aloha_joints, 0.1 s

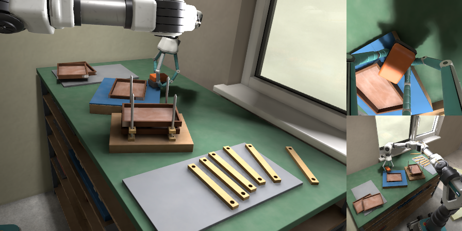R joints 56 90 -60 71 -80 83 -45, 433 -642 857, 4 13 -99, -90 -42 -9, 36, tips 0 -43 198, 6 14 194, -7 14 195. Torso joints 303. Base. Camera -731 -481 1290, 88 -17 -44, -15 -98 8
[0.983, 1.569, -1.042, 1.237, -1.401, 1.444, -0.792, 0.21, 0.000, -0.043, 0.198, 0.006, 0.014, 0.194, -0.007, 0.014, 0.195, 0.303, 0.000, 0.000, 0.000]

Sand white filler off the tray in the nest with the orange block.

[0.996, 1.540, -1.025, 1.223, -1.425, 1.468, -0.780, 0.12, 0.000, -0.005, 0.189, 0.007, -0.012, 0.189, -0.009, -0.011, 0.191, 0.303, 0.000, 0.000, 0.000]
